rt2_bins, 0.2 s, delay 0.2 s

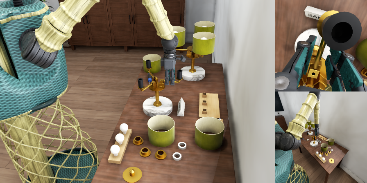R 686 -316 206, 0 0 -100, -63 -77 0, 30. Base. Camera 0 -1370 937, 35 77 -53, 89 -46 -7

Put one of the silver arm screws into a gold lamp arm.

0 128 128 146 128 128 128 186 128 128 128
